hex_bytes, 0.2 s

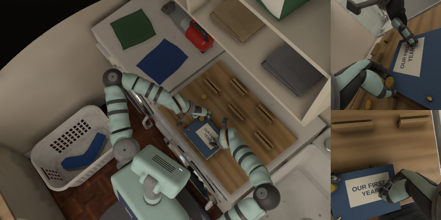R 1 1574 455, -73 62 28, 58 79 -22, 0, tips 13 32 103, 18 41 105, 4 36 103. L -41 1573 572, 0 100 0, -100 0 -6, 31, tips 13 -17 104, 21 -61 106, 5 -61 105. Base. Camera 2485, -12 92 36, 99 13 0

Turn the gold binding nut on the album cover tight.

800800800800800800FFE8008008008008008008008008008098068047F18145E49D1800800800800800800800800800800800800
